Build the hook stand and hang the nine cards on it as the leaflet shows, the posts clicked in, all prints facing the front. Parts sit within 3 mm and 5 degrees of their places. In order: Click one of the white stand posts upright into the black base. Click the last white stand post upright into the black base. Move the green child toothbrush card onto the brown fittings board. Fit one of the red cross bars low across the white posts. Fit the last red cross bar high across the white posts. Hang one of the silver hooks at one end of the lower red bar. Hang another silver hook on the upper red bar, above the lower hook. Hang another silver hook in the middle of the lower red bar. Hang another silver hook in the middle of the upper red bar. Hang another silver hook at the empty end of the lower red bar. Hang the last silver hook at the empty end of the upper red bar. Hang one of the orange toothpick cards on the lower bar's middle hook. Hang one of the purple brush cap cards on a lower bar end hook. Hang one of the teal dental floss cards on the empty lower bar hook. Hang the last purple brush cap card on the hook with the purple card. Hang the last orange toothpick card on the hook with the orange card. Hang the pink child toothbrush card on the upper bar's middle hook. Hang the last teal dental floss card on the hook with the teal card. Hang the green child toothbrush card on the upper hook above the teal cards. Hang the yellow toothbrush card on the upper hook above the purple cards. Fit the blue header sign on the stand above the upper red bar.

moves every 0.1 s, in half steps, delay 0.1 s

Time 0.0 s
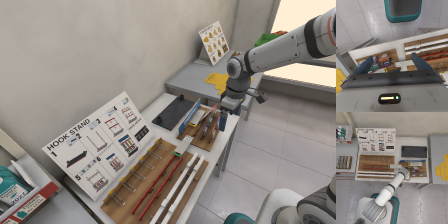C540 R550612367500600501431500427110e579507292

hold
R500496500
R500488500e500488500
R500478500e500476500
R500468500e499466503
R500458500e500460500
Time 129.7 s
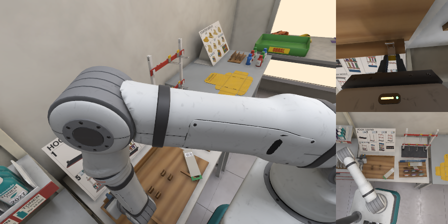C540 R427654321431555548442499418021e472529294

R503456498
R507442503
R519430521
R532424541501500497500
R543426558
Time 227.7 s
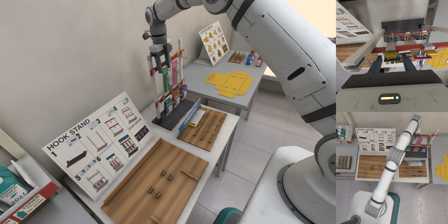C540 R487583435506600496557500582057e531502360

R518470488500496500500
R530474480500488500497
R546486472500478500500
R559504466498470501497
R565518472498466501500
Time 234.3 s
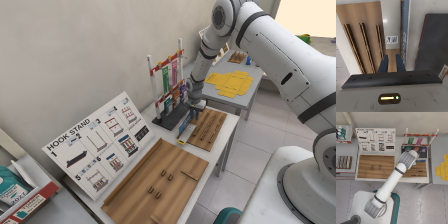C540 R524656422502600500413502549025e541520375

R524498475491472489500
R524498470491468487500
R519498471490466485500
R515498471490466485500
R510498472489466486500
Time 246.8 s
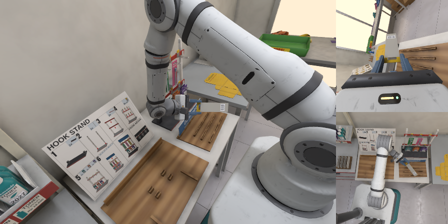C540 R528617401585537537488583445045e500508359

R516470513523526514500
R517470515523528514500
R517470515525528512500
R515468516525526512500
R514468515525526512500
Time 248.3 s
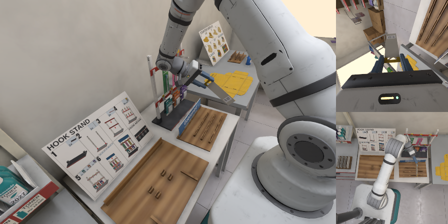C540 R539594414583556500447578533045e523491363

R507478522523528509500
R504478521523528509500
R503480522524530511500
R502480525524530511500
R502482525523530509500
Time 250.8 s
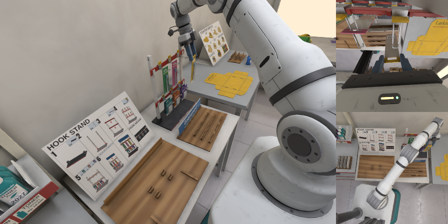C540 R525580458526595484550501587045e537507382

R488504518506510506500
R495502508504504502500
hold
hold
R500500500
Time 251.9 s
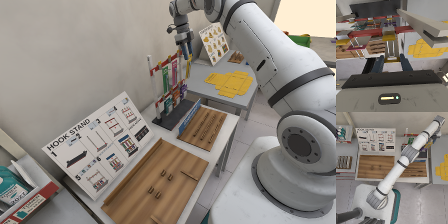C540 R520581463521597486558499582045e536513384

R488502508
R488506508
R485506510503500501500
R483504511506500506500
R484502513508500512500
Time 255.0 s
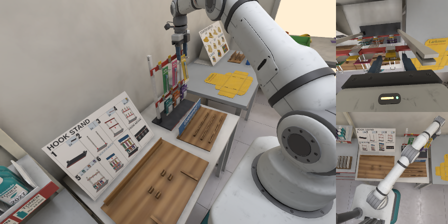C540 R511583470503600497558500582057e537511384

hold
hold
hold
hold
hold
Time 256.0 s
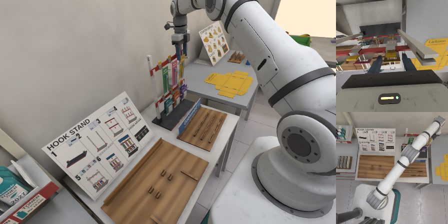C540 R511583470503600497558500582057e537511384

hold
hold
hold
hold
hold
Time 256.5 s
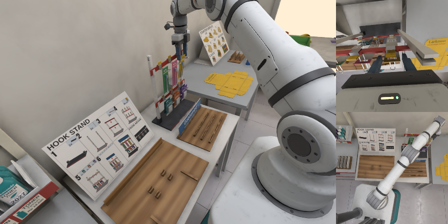C540 R511583470503600497558500582057e537511384

hold
hold
hold
hold
hold
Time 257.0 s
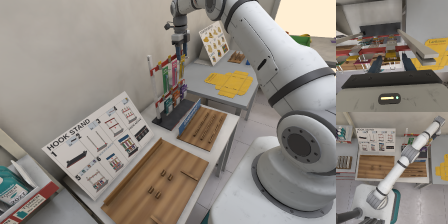C540 R511583470503600497558500582057e537511384

hold
hold
hold
hold
hold
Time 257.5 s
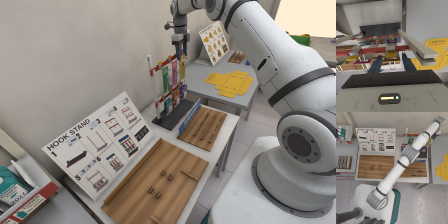C540 R511583470503600497558500582057e537511384

hold
hold
hold
hold
hold
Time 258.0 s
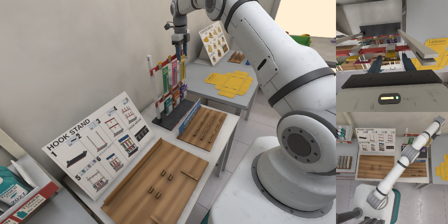C540 R511583470503600497558500582057e537511384

hold
hold
hold
hold
R502488496
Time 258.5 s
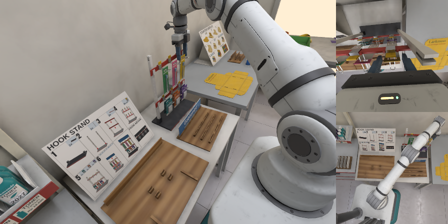C540 R511583470503600497558500582057e537511384

R507476493500498500497
R518468488500494500500
R530468480500488500500
R543474470500478500497
R552484459498470501500
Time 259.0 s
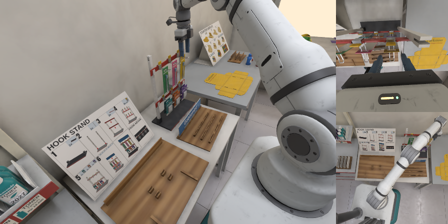C540 R517576465503600498549500587051e541501379

R553496453497466499497
R549506454497462499500
R540516455498462501497
R533524455497462502500
R527534456496462501497
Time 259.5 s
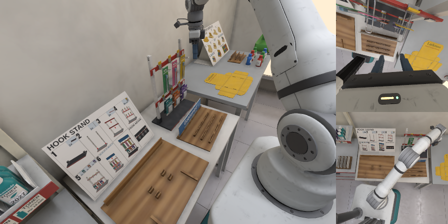C540 R529578454504600498521501598045e546490371

R519542459498462501500
R510550460498462501497
R504558459498462501500
R497566462498462501497
R490572463498462501500
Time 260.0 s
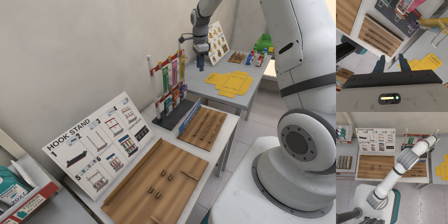C540 R532591443504600497485503599036e548485368

R484580465498460501497
R483584466498460501500
R482584469498462501497
R481584471498462501500
R479584475498462501497
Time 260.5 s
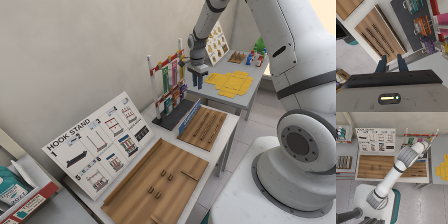C540 R527616434504600497447504585030e543492373

R479584478498462501500
R477584484501462502500
R476582489501462502500
R476574496498466501500
R479564501498472501500
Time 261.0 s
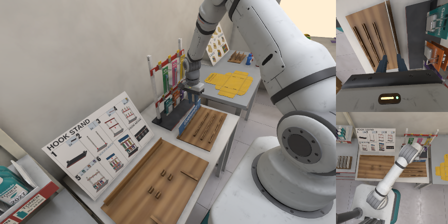C540 R521638430504600498421505561027e537505380

R486544504501480502500
R491526504501488502500
R495510503
hold
hold
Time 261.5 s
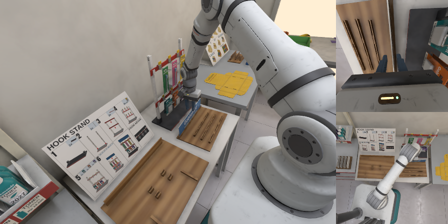C540 R519645431504600498415504552027e535510383

hold
hold
R500510500
R500520500
R502534499499500498500
R502542499
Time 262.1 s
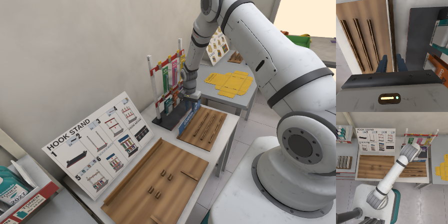C540 R519648431504600498415504553027e534512383

R502536499
R502524499
R502512499
hold
hold
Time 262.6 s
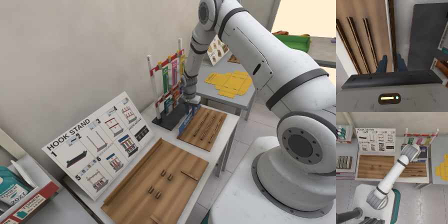C540 R519655431504600498415505553027e533518386

R500500500500500500494
hold
hold
R500498500500500500494
hold
R500500500500500500495
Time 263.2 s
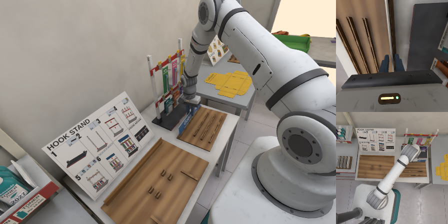C540 R519655431504600498415505553015e533518386

hold
R500500500500500500497
hold
R500498500500500500497
hold
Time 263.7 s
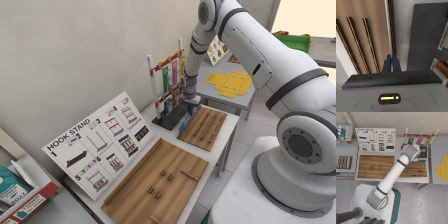C540 R519655431504600498415505553005e533518386

hold
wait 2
R500488500500500500504
R500474500
R502454499
R502432499
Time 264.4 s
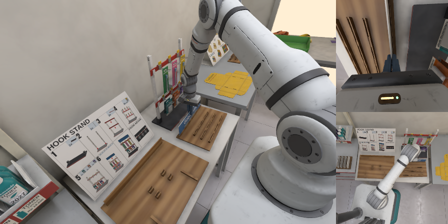C540 R519653431504600498415504553002e534516385

R503410498
R505396497
R503390498499502498500
R503390501
R502390503
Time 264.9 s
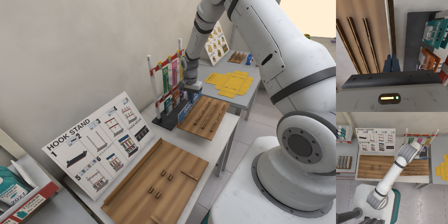C540 R520630430503600498415504553002e537499377

R501390504500500500500
R499390506500502500500
R498390508
R498392511
R496392512500500500500
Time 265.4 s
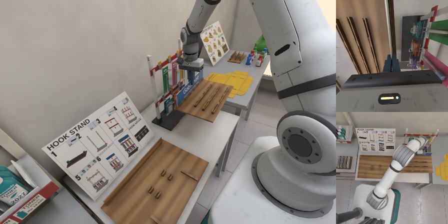C540 R519597432503600498416503554002e542482362

R494390513500502500500
R495390515500502500500
R492392517
R487394520502502499500
R479396526
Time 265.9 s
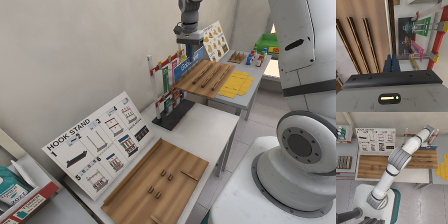C540 R518571436502600498417502555002e544476356

R473400532500502500500
R461410539501502502500
R450424547
R432450554
R421478558501502502500
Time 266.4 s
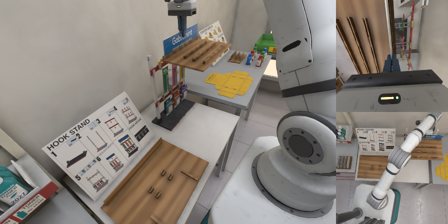C540 R509546445500600500418500557002e541479359

R428502554
R442512543
R463514527
R477512515
R492504505
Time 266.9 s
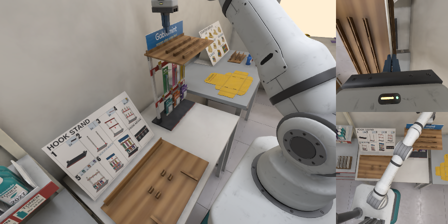C540 R491546458499600500418499558002e530500374

hold
hold
hold
hold
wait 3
R502488496
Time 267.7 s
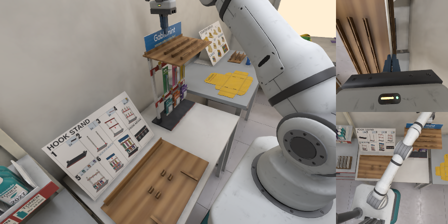C540 R490547458499600501418499558002e530500374

R504478495498500497500
R515470486
R525472476
R543478460499498498500
R554488448498496497500
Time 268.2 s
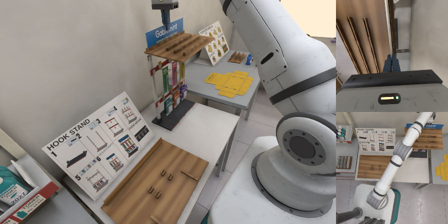C540 R494542455500600500418500557002e531496372

R559494440497496495500
R559498440
R560500442497498495500
R559504445497496495500
R556514447
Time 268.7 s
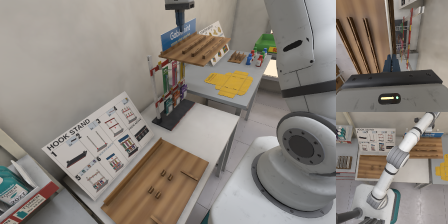C540 R510542440502600499416502555002e541477356

R553526449496498498500
R544542457495498496500
R534558468497498495500
R522568479498498497500
R513572487
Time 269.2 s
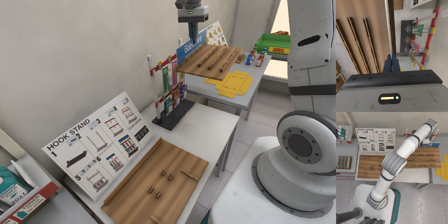C540 R522554429504600498415504553002e548470346

R506576494
R501578497
R497576499
R498574501
R498576501
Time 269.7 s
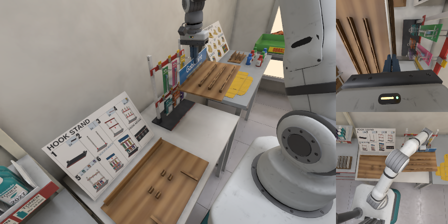C540 R522576428504600498415504553002e546473351

R500578500
R499576498
R499576498
R498576501
R498576501
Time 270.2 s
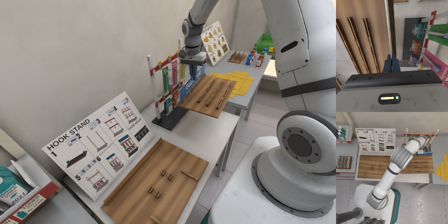C540 R522600429504600498415504553002e543482362

R498576501
R498574501
R498574501
R500576500
R499576498
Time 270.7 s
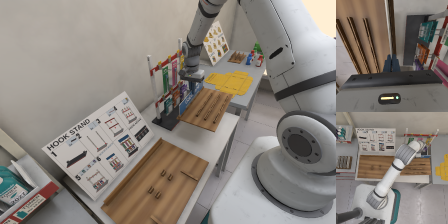C540 R521621429504600498415504553002e539493373

R497576499
R498576501
R498576501
R500572500
R500566500
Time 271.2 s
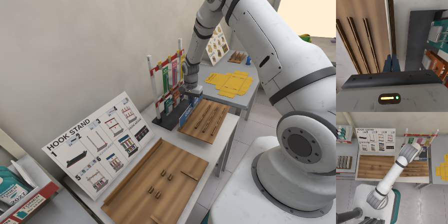C540 R521641430504600498415504553002e536505380

R500548500
R499530498
R499510498
hold
hold
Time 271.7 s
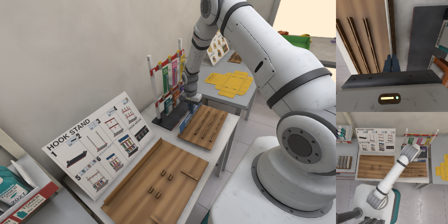C540 R520651430504600498415504553002e535514385

R502496499
R502498499
R502504499
R500510500
R500512500
R502514499
R502512499
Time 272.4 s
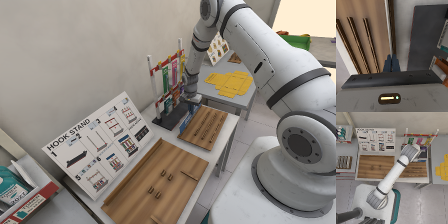C540 R520653430504600498415504553002e534516385

R500506500
R500502500500500500500
R502502499502500503500
R503500498503500505500
R503498498503500505500
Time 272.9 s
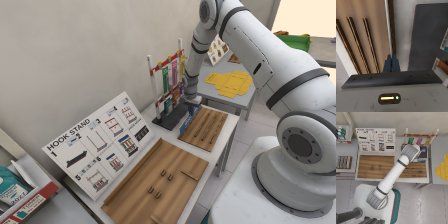C540 R520655430503600498415504553002e534517386

R503498498503500505500
hold
R500492500
R499486498500500500500
R499482498
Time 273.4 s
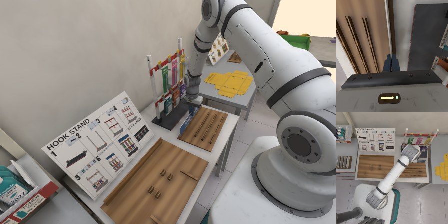C540 R521654430500600500415500553002e536516386

R502480499
R500482500
R500482500
R500488500501500502500
hold
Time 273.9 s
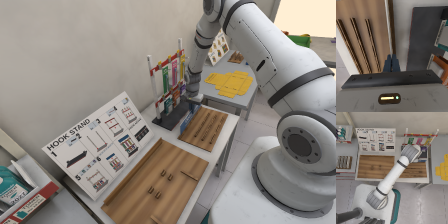C540 R521650430500600501415500553002e536512384

hold
hold
hold
R502488499
R501474497
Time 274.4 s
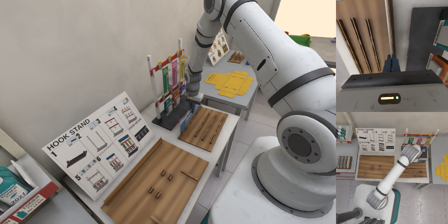C540 R521649430499600501415499553002e537511384

R502448496
R505426497
R504404499
R503394498499502498500
R501388502
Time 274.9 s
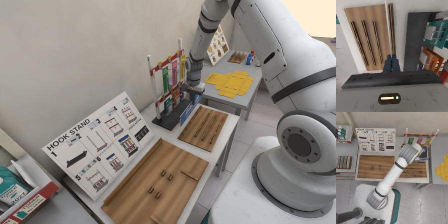C540 R522630429499600501415499553002e539500377

R499388503
R497388507497502499500
R497388509
R496390512500502500500
R494390513
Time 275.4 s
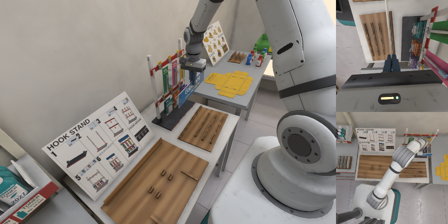C540 R521600431500600500416500554002e543483364

R493390514
R490390518
R488392522500502500500
R485392524
R479394526500502500500
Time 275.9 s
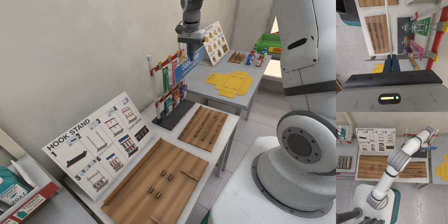C540 R519570435500600501417499555002e545475355

R470398531
R460408541500502500500
R448422548500502500500
R432448556500502500500
R421472561500502500500
